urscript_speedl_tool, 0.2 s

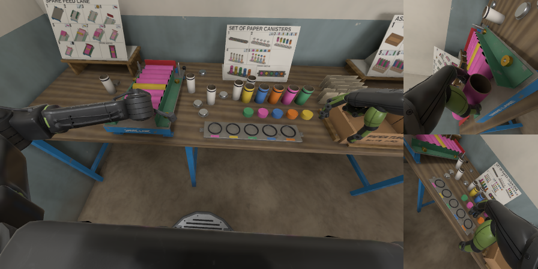R 366 314 249, 0 100 0, -37 0 93, 70, tips 15 4 124, 24 89 125, 6 90 125, -10 40 66, -21 39 59. L -253 439 429, -53 83 17, -6 16 -98, 47, tips 15 -11 124, 24 -73 125, 7 -74 125, -10 -42 56, -22 -41 51. Base. Head 3 55. Camera 607, 0 82 57, 100 0 0

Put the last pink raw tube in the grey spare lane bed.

speedl(in_tool([0.000, 0.000, 0.000, 0.00, 0.00, 0.00]), a=5) # right
rq_move(67) # right
set_thumb([0.000, 0.000, 0.000]) # right
set_index([0.000, 0.000, 0.000]) # right
set_middle([0.000, 0.000, 0.000]) # right
set_ring([0.000, 0.000, 0.000]) # right
set_little([0.000, 0.000, 0.000]) # right
speedl(in_tool([0.008, 0.005, 0.009, 0.00, -0.02, 0.00]), a=5) # left
rq_move(170) # left
set_thumb([0.000, 0.000, 0.000]) # left
set_index([0.000, 0.000, 0.000]) # left
set_middle([0.000, 0.000, 0.000]) # left
set_ring([0.000, 0.000, 0.000]) # left
set_little([0.000, 0.000, 0.000]) # left
set_base([0.000, 0.000, 0.00])
set_head([0.00, 0.00])
